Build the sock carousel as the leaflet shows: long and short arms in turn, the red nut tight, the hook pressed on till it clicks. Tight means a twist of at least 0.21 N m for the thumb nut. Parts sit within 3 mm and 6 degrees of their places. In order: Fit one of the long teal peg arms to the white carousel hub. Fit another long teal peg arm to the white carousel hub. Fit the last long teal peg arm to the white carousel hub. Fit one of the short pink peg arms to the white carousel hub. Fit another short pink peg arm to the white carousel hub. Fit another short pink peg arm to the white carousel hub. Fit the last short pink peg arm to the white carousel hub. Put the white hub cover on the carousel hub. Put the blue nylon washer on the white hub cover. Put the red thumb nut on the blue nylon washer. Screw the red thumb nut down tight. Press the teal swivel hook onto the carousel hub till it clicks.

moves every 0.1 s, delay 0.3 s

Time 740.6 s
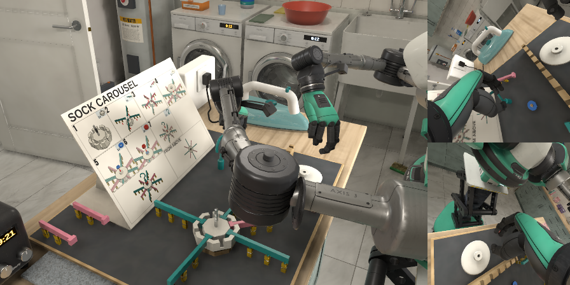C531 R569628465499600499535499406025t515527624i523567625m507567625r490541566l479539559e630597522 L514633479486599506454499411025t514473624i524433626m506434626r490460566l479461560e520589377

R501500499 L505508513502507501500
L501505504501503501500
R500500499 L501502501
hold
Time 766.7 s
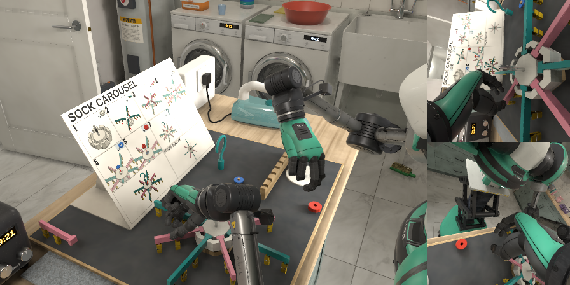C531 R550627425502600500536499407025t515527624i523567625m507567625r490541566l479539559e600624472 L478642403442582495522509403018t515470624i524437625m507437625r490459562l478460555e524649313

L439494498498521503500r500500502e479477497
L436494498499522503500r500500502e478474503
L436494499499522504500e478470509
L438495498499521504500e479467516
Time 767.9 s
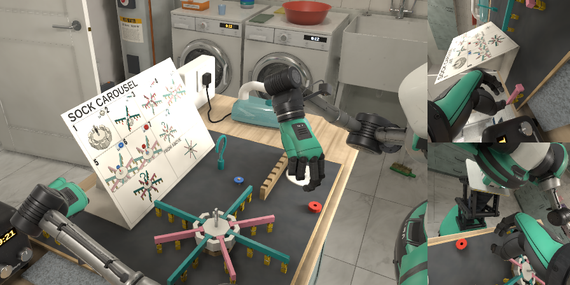C531 R550627425502600500536499407025t515527624i523567625m507567625r490541566l479539559e600624472 L418638403443575533451501413017t515469624i524437625m507437625r490460566l478461560e502613326

hold
L500505501
L500510502
L500515503
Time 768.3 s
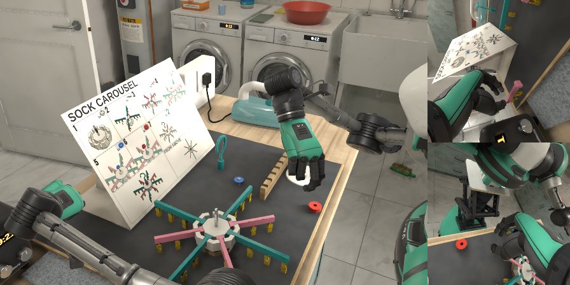C531 R550627424502600500536499407025t515527624i523567625m507567625r490541566l479539559e600624472 L416639403443575534449501414017t515469624i524437625m507437625r490460566l478461560e502609329

L500517503501500501500
L500516502
L500512500t500497500i500502500m499503500
L500508500t500495500i500504500m499505500
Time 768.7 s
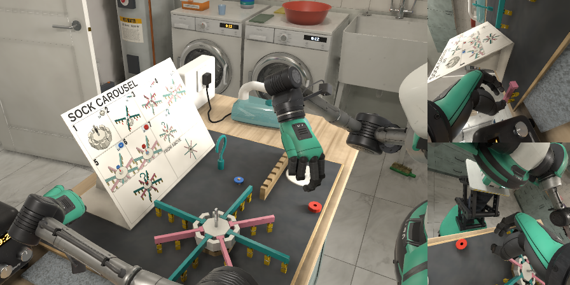C531 R550627425502600500536499407025t515527624i523567625m507567625r490541566l479539559e600624472 L416645404443574535449501414017t515469624i524437625m507437625r490460566l478461560e502610330

Lt500495500m500505500
L500501500t500495500i500504500m500505500
Lt500495500i500504500m500505500
Lt500497500i499504500m500505500
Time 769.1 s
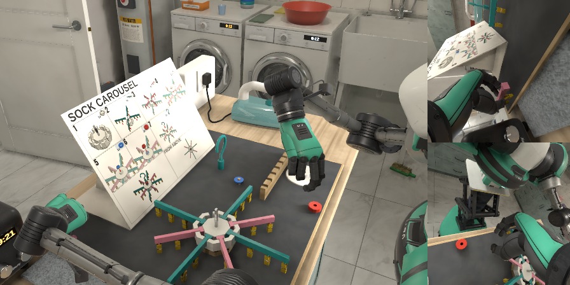C531 R550627425502600500536499407025t515527624i523567625m507567625r490541566l479539559e600624472 L416648404442574535449501414009t515465624i524440625m506442625r490460566l478461560e503611331

Lt500496499i499501500m500502499
L500498500t501487495i498504498m500505497r500500498l501500498
L500494500t502478491i498508496m499509494r500500497
L500488500t503477490i498510496m499511494r500500497l501500497
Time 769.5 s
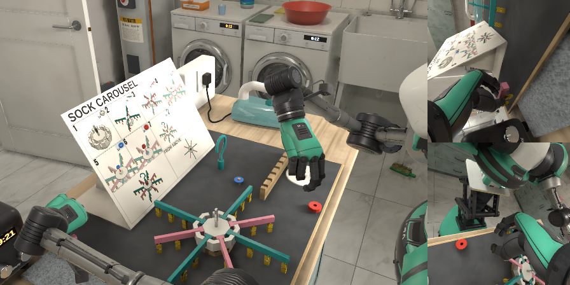C531 R550627425502600500536499407025t515527624i523567625m507567625r490541566l479539559e600624472 L416648404442574535449501414005t515464625i524443626m506445626r490460566l478461560e503611331

L500484500t502478491i498511496r500500497
L501479500t502479491r500500497l501500497
L501476500r500500497
L500479500i499511496r500500497l500500498
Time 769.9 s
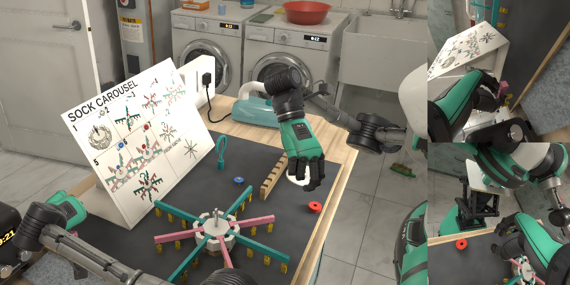C531 R550627425502600500536499407025t515527624i523567625m507567625r490541566l479539559e600624472 L416645404442574535449501414003t515461624i523443625m506445625r490460562l479461557e502610331

L500486500r500499497l500500498
L500493500
Lr500499498l500499498
hold
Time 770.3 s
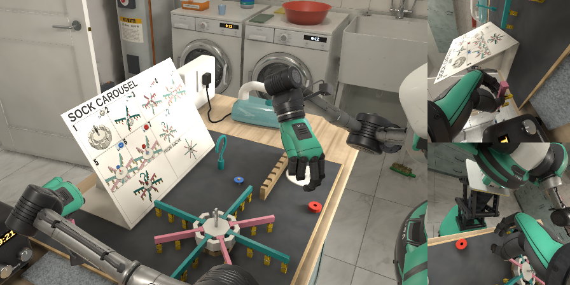C531 R550627425502600500536499407025t515527624i523567625m507567625r490541566l479539559e600624472 L416637404442574535449501414003t515461624i524443625m506445625r490460559l479461554e502608330

hold
L509497496r499499499l500499499
L520495491
L534496489
L544496490
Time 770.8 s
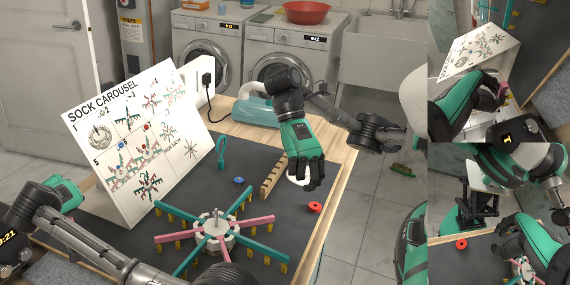C531 R550627425502600500536499407025t515527624i523567625m507567625r490541566l479539559e600624472 L416636404442574535449501414003t515461624i524443625m506445625r490459557l479460552e502610329

L553496498500501499500
L559494510500503499500
L561492519500510499500e508516490
L560491523500519499500
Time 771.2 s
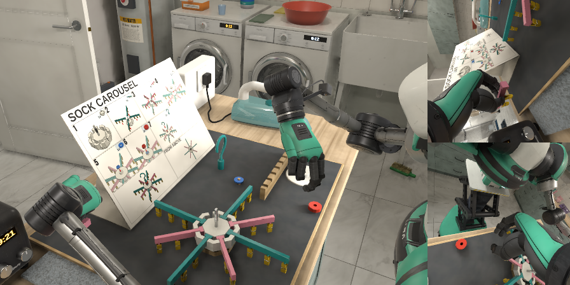C531 R550627424502600500536499407025t515527624i523567625m507567625r490541566l479539559e600624472 L431634400442574534450501414003t515461624i524443625m506445625r490458556l478459551e506627315

L558491524500526499500
L557490526501529499500
L556491527501530499500
L557494528500530499500
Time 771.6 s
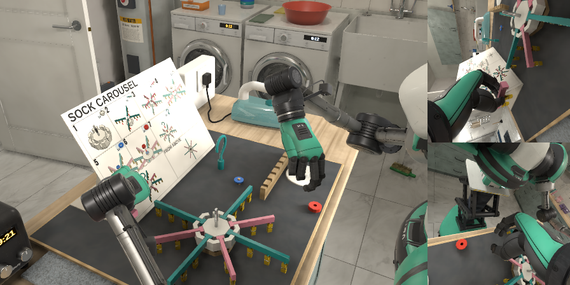C531 R550627425502600500536499407025t515527624i523567625m507567625r490541566l479539559e600624472 L456631409449574544435501424003t515461624i524443625m506445625r490458556l478459551e508631314

L556502527500529499500
L553512526500527500500
L540524520500521500500e504500512
L523534511500513499500e503504501
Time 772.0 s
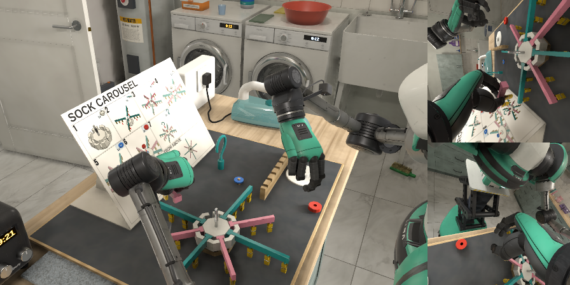C531 R550627425502600500536499407025t515527624i523567625m507567625r490541566l479539559e600624472 L480628420472574562410501457003t515461624i524443625m506445625r490458556l478459551e509630324

L509532504
L502524501
L500511500
hold
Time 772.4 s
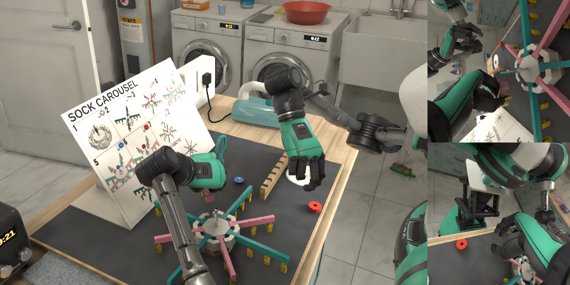C531 R550627425502600500536499407025t515527624i523567625m507567625r490541566l479539559e600624472 L495636428488573567402501481003t515461624i524443625m506445625r490458556l478459551e510631327

hold
Lt501479491r500499499
hold
L500499499
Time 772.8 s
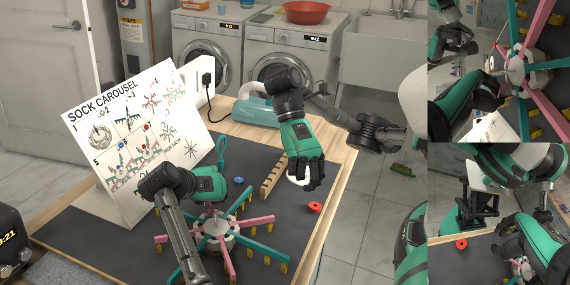C531 R550627425502600500536499407025t515527624i523567625m507567625r490541566l479539559e600624472 L496643428489573567402502482003t515461624i524443625m506445625r490458556l478459551e512634326

L501500495500501501500
L502501492
L501502494
L500504498
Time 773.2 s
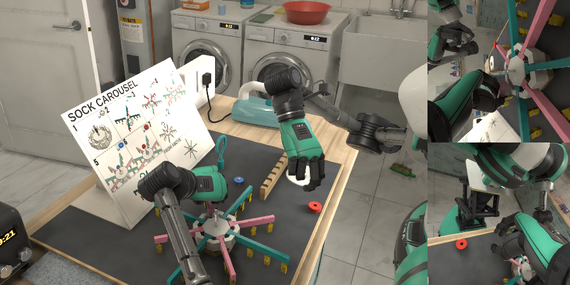C531 R550627425502600500536499407025t515527624i523567625m507567625r490541566l479539559e600624472 L496643427489573567402502482003t515461624i524443625m506445625r490457556l478459551e512634325

L500507500
L501509500
L501508500
L500507499
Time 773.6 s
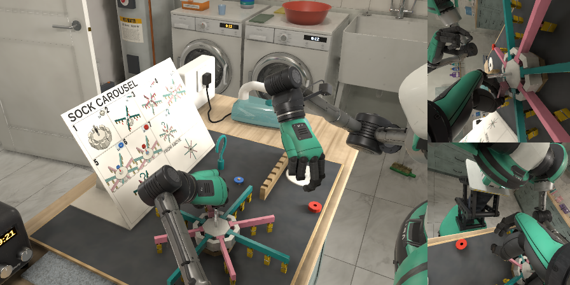C531 R550627425502600500536499407025t515527624i523567625m507567625r490541566l479539559e600624472 L496645426489573567402502483003t515461624i524443625m506444625r490457556l478459551e512635324

L500505499
L500505499
hold
L500505499
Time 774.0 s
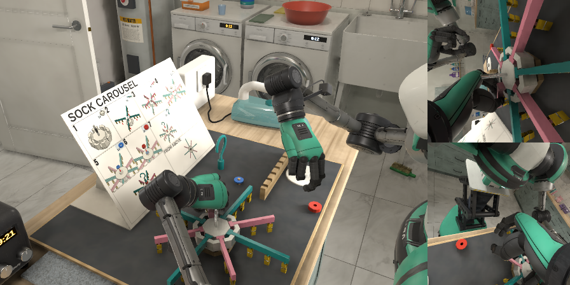C531 R550627425502600500536499407025t515527624i523567625m507567625r490541566l479539559e600624472 L496647426489573567402502483002t514461624i524444625m506444625r490457556l478459551e513636323

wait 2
L500502499
L500499499
L500495499t504480492m499512494
L500492499
L500491500
L500493500
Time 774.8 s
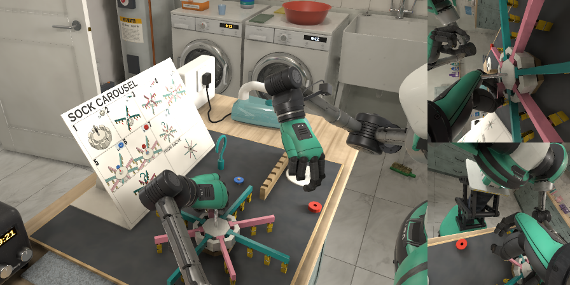C531 R550627425502600500536499407025t515527624i523567625m507567625r490541566l479539559e600624472 L496647426489574567402502483002t514461624i524444625m506444625r490457556l478459551e513636324

L500497500501500500500t501486495i498507497m500508496
L500499500l500499500
hold
hold
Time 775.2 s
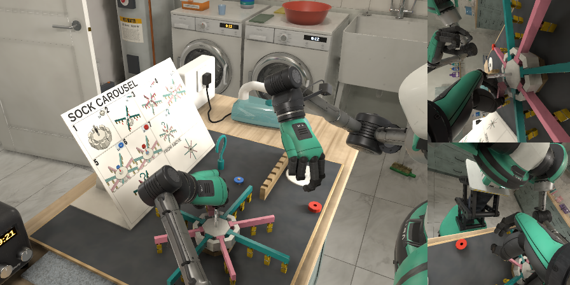C531 R550627424502600500536499407025t515527624i523567625m507567625r490541566l479539559e600624472 L496644425489573567402502483002t515461624i524444625m506445625r490457556l478459551e512635324

hold
L502500500505499505500
L503501499509498510500
L502502498508499508500
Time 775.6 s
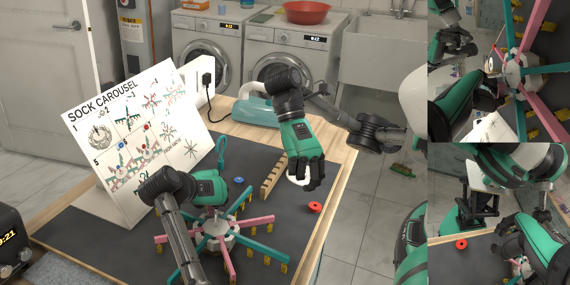C531 R550627425502600500536499407025t515527624i523567625m507567625r490541566l479539559e600624472 L496644426489573568402502483003t515462624i524443625m506445625r490457556l478458551e512635324

L500503499
L500507500
L500509500
L500509500
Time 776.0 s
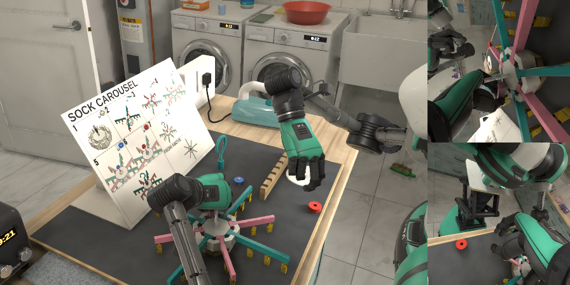C531 R550627424502600500536499407025t515527624i523567625m507567625r490541566l479539559e600624472 L496644425482565574402494481003t515462624i524443625m506445625r490457556l478458551e514639319

L499510500t502483494i499508497m499509495
L499511500t502481493i498509497m499510495
L498511500t503478491m499511494
Li498509497
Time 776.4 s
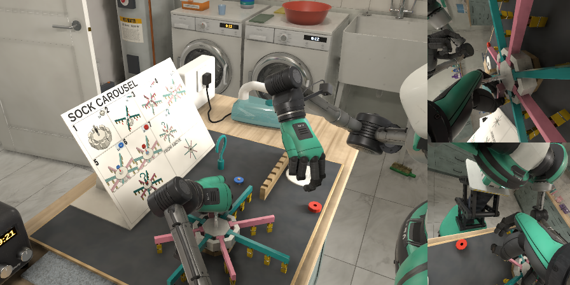C531 R550627424501600500536499407025t515527624i523567625m507567625r490541566l479539559e600624472 L497646426482565574402494481003t515462624i524444625m506445625r490457556l478458551e515639319

Lm499510495
hold
hold
L497505500
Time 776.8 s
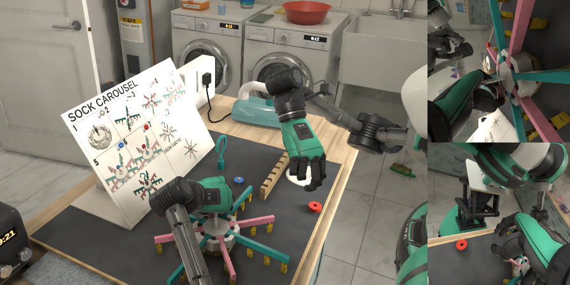C531 R550627424501600500536499407025t515527624i523567625m507567625r490541566l479539559e600624472 L497646425481566573402494480002t514462624i523445625m506445625r490457556l478458551e515639319

L497501500
L497499500
L498497500
hold
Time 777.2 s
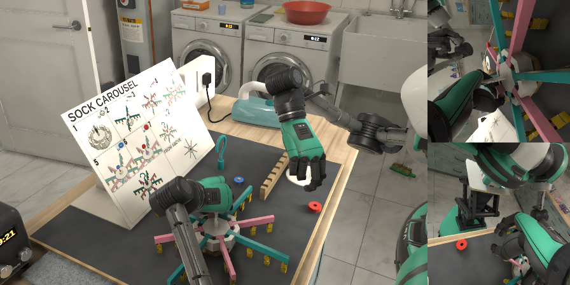C531 R550627425502600500536499407025t515527624i523567625m507567625r490541566l479539559e600625472 L497646426481566572402494480002t514462624i523445625m505445625r490457556l478458551e514639319

hold
Lt502485494i498507497m500507496
hold
L500499500m500507497
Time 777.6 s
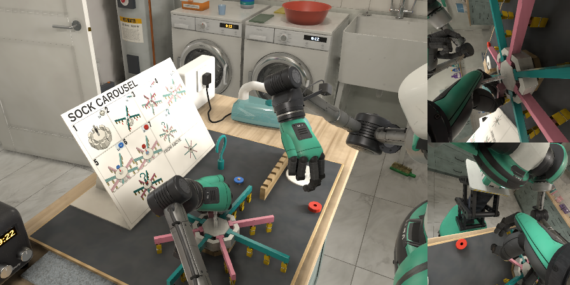C531 R550627425502600500536499407025t515527624i523567625m507567625r490541566l479539559e600624472 L496645426481565573402494481002t515462624i524444625m505445625r490457556l478458551e514639319

L500498501500498500500i499507497
L500497502500496500500
L501497504500493500500
L501498506500489501500
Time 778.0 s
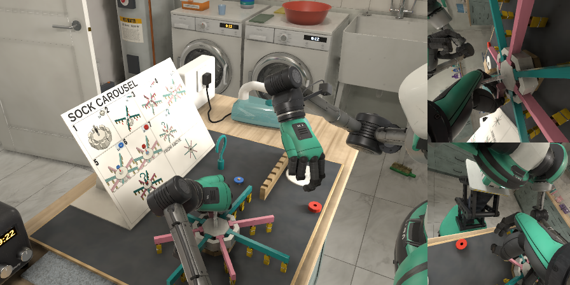C531 R550627425502600500536499407025t515527624i523567625m507567625r490541566l479539559e600624472 L496645426481565573402494480003t515462624i523444625m506445625r490457556l478458551e514639319

L502499508500486501500
L502499509500485501500
L502498510501484501500
L501498511501482501500
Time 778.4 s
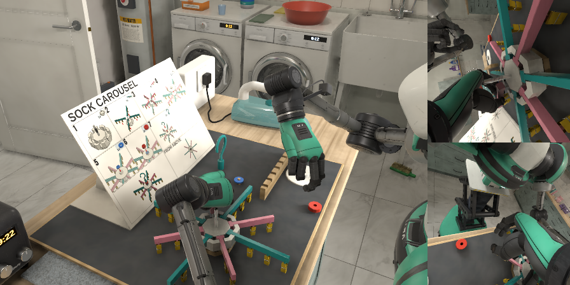C531 R550627425502600500536499407025t515527624i523567625m507567625r490541566l479539559e600624472 L496644428472565570405493468003t515462624i524444625m506445625r490457556l478458551e515640319

L502499513500479501500t501483494i498509497m500509496
L503499515499476501500t501481492i498510496m500510495
L503498517500473501500t501479492i498511496
L502498519500471502500m499510495e501496519
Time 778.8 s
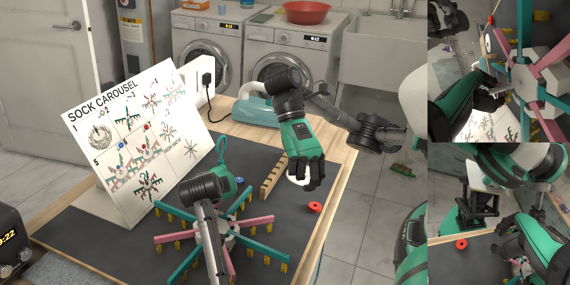C531 R550627425502600500536499407025t515527624i523567625m507567625r490541566l479539559e600624472 L496644432455565561416492446003t515462624i524444625m506445625r490457556l478458551e517642319

L501499520499469502500e495487523
L500498521499469502500e501488532
L501499520499470502500e512493539
L502500519499472501500e516495540
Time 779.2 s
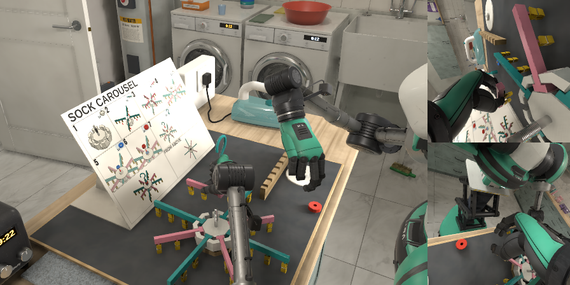C531 R550627425502600500536499407025t515527624i523567625m507567625r490541566l479539559e600624472 L495643439432565534448490415002t515462624i524444625m506445625r490457556l478458551e518640328

L501499513500480501500
hold
L499500500t501482493i498509496m499509495
Lt501486495i498507497m499508496
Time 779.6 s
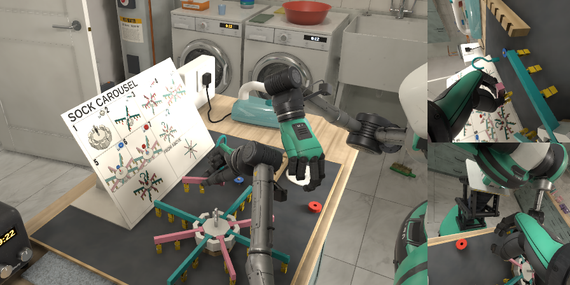C531 R550627425502600500536499407025t515527624i523567625m507567625r490541566l479539559e600625472 L495643446423564505484488402002t515462624i524444625m506445625r490457556l478458551e523638342

hold
hold
R502500509501502499500t500496500i500504500m500504500e509493506
R505501519501505498500t500495500i500505500m500505500e520484513
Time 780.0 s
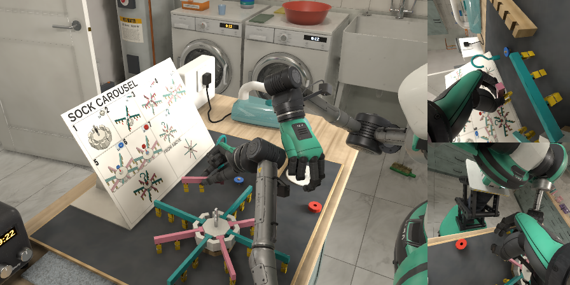C531 R550627424502600500536499407025t515527624i523567625m507567625r490541566l479539559e600624472 L495643445423564504485488402003t515462624i524444625m505445625r490457556l478458551e523638343

R509502534501510496500e535473519
R513503546501513495500e544465519
R515503555501515494500e546463515
R516503558501516494500e540471509 L501499500499499500500
